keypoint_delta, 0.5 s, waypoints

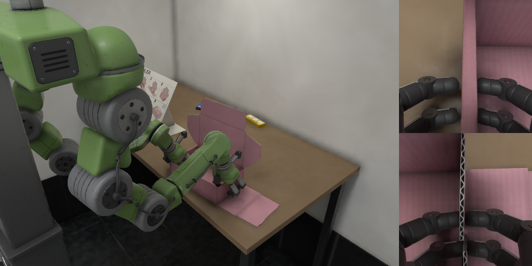R 117 744 906, 24 93 26, 74 -1 -67, 0, tips 18 -9 129, 18 6 129, -18 7 131, -18 -8 130. L -56 744 1066, 38 83 40, 73 0 -68, 15, tips 18 17 130, 18 -14 129, -18 -15 130, -18 19 130. Base. Camera 1541, 0 49 87, 100 0 0

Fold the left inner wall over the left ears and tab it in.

R501509500496501498496502498t500513491i500478484m500478482r500522484 L516498494452515509473511487t500491495i500512494m500512493r500487493 B500500500
